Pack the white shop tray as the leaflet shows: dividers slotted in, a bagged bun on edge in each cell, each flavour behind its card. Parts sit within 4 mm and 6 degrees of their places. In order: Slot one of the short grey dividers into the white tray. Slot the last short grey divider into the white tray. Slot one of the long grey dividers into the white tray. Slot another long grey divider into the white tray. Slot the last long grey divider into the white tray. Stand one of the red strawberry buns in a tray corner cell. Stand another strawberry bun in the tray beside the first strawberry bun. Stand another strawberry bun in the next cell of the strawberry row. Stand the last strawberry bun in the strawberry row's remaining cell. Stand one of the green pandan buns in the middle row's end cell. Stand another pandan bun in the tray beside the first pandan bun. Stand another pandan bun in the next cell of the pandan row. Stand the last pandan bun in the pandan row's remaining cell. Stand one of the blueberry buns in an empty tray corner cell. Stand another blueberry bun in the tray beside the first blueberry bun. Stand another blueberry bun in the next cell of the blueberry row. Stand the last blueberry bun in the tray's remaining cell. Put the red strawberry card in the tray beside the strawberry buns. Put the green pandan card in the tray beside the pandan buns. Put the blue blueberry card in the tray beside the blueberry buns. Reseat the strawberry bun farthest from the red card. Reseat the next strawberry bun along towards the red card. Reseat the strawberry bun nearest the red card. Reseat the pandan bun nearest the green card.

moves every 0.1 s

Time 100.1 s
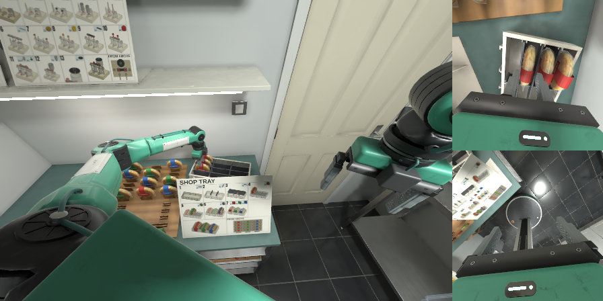C543 R566574291501600500589499454110e644534242 L464674409501600498522502598032e402596344 E526543

L484469490500498500500
L474471483500497500500
L464475477500496500500
L459481474500496500503
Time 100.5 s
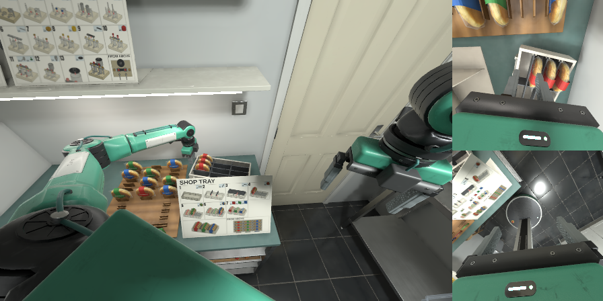C543 R566574291501600500589499454110e644534242 L451662402501600498517502598032e388589339 E526543

L456485473500496500500
L456488473500495500503
L456490473501495500500
L455491472501495500504
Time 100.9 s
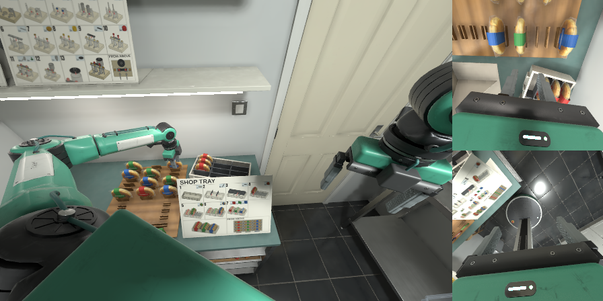C543 R567574291501600500589499454110e644534242 L432658391501600500510500599042e371578327 E526543

L455492472500495500500
L455494472500496500500
L455497473500496500500
L455500473500495500500
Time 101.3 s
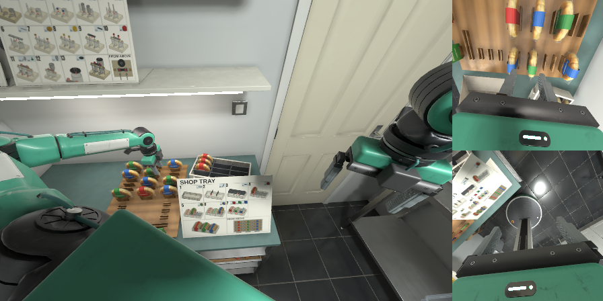C543 R567574292501600500589499454110e645534242 L412657380501600500503500600042e359565314 E526543

L455504473500495501500
L456508473501496501503
L462514476501496500500
L469519481500497500500e495493489
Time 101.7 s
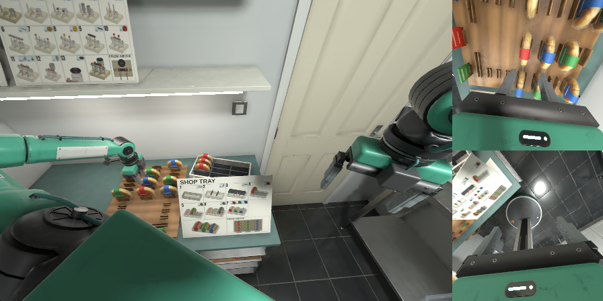C543 R567574292501600500589499454110e645534242 L393662370500600501497499600045e354553305 E526543

L480521488500498500500e499503498
L491518494
L497511496
hold
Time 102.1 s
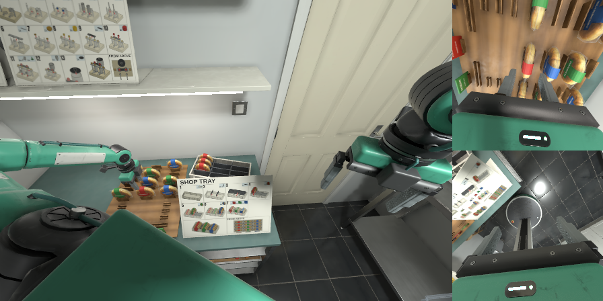C543 R567574292501600500589499454110e645534242 L389669368501600501496499600045e354554304 E526543

hold
hold
hold
hold
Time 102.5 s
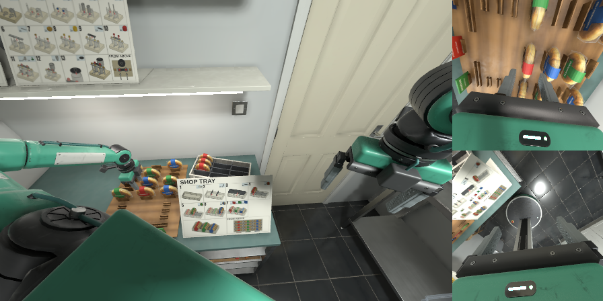C543 R567574292501600500589499454110e645534242 L389669368500600501496499600045e354553305 E526543

L500510500500499500496
L500521500500499500495
L501526500
L501525499
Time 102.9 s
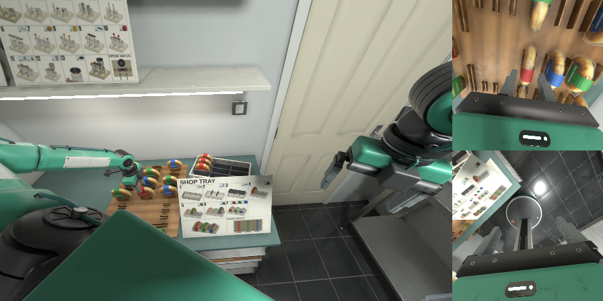C543 R567574292501600500589499454110e645534242 L389678369501600501495499600040e356558308 E526543

L501523499
L500519498
L501510498
hold
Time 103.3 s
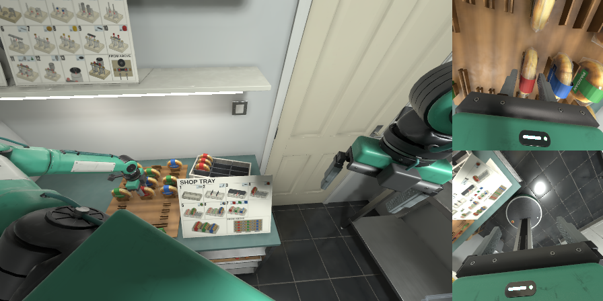C543 R567574292501600500589499454110e645534242 L389685369501600501495499600040e357563310 E526543

hold
L500498499500500500475
L500499499
hold
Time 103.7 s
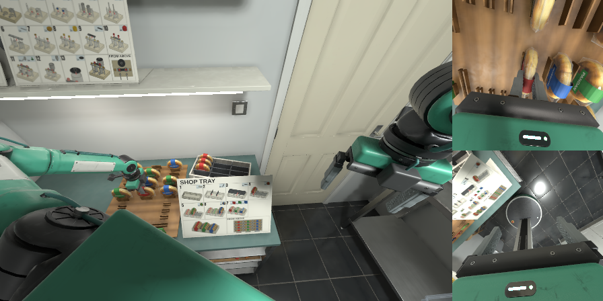C543 R567574292501600500589499454110e645534242 L389685369501600501495499600017e357563311 E526543

hold
L501497498
L501488498
L500478499
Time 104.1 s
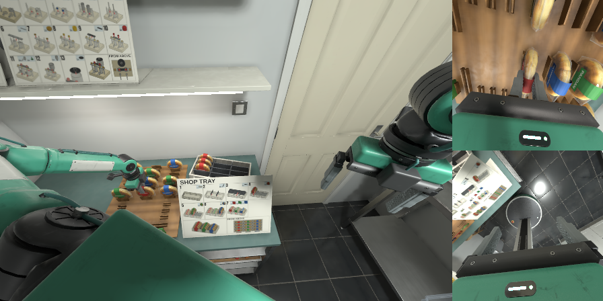C543 R567574292501600500589499454110e645534242 L390682368501600501495499600017e357562310 E526543

L500471499
L503467500
L511464503500501500500
L520463508500502500500
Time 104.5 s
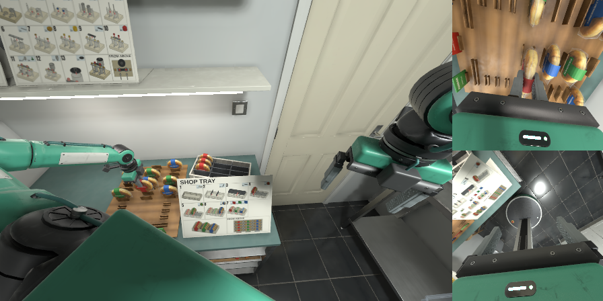C543 R567574292501600500589499454110e645534242 L393667370501600501496499600017e355555306 E526543

L530466513500503500500
L538470516499504500500
L542474518499505500500
L543478519500505500500
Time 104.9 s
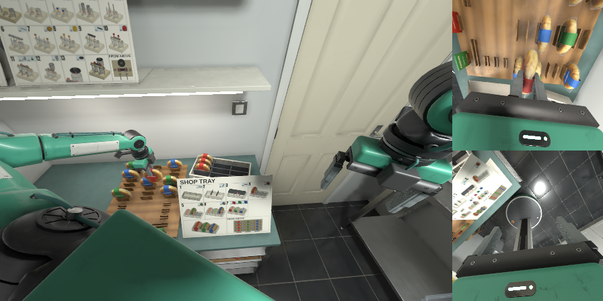C543 R567574292501600500589499454110e645534242 L409655377500600500502500600017e356559309 E526543

L545481519500505500500
L545483519500504500500
L546486520500504500500
L547488520500505500500e525524532
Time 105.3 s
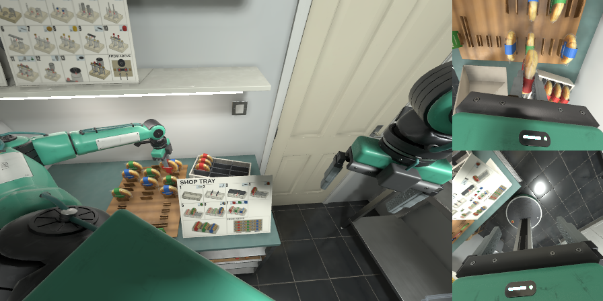C543 R567574292501600500589499454110e645534242 L426649385500600500508500600017e363570319 E526543

L547492520500505500500e529523533
L548495521501505500500
L548501520500505500500
L547506519500505500500
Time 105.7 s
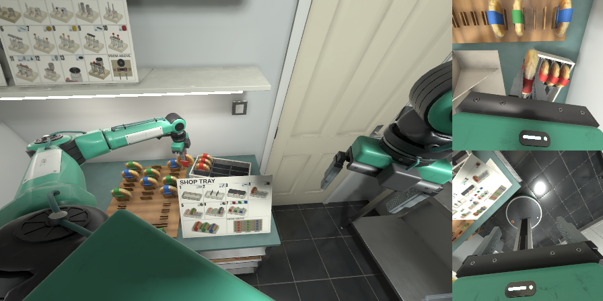C543 R567574291501600500589499454110e644534242 L450648395500600499517501599017e377579333 E526543

L542513517501505500500
L534517514501504500500
L521519508
L510517503
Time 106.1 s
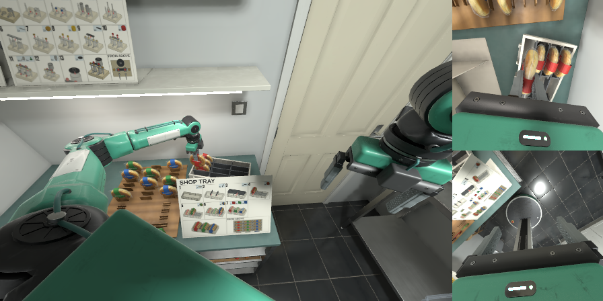C543 R566574291501600500589499454110e644534241 L462656400500600500521500598017e389587340 E526543

L503510499
hold
hold
hold
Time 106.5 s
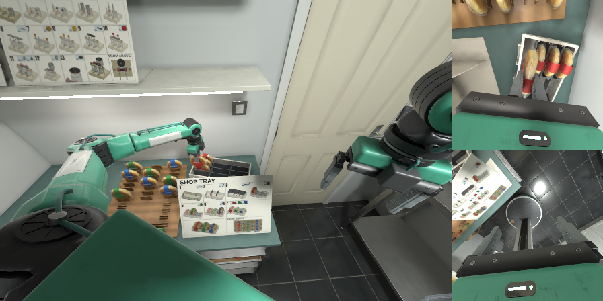C543 R566573291501600500589499454110e644534242 L463658400500600500521500598017e391589341 E526543

L501506498499501500500
L501515497497501500500
L501524497
L500530498
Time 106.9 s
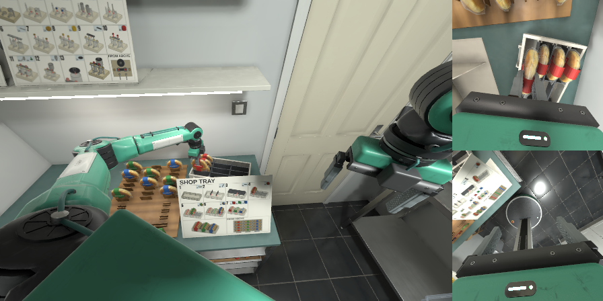C543 R566574291501600500589499454110e644534242 L463666400500600497522503597017e393591341 E526543

L500533498
L500532498501500500505
L500526498
L501520499
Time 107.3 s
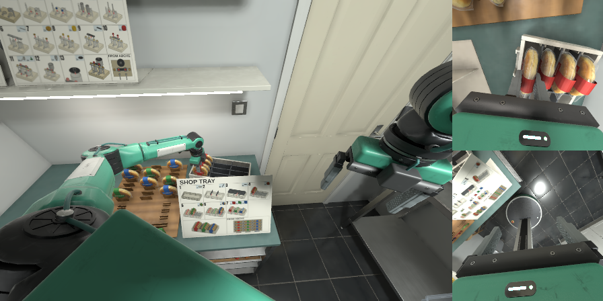C543 R566574291501600500589499454110e644534242 L463678399500600497522503597022e395597340 E526543

L500514499500500500497e507504502
L500509498
L500503499
hold
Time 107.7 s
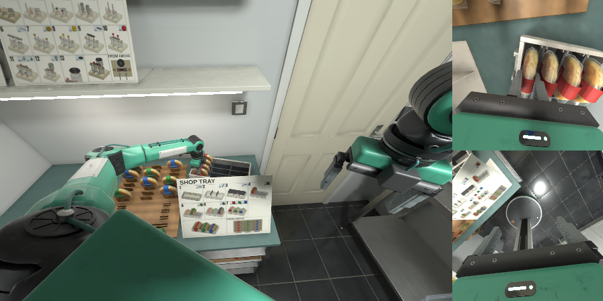C543 R566574291501600500589499454110e644534242 L463683400500600497522503597020e397598341 E526543

hold
L501499499500500500512
hold
hold
L500498498
